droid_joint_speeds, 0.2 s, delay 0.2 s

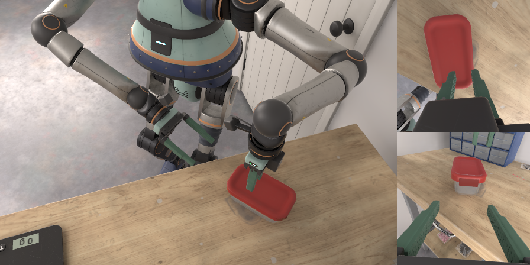R joints 86 -3 -124 94 -45 -22 -45, 349 247 64, 13 94 -32, 99 -14 0, 80. L joints 72 74 -61 99 87 -102 107, 409 421 139, 0 0 -100, 99 -11 0, 26. Torso joints 383. Camera 791 478 807, -53 -28 -80, -47 88 0

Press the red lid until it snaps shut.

[0.00, 0.00, 0.00, 0.00, 0.00, 0.00, 0.00, 0.00, 0.00, 0.00, 0.00, 0.01, 0.00, -0.01, 0.01, 0.68, 0.000]
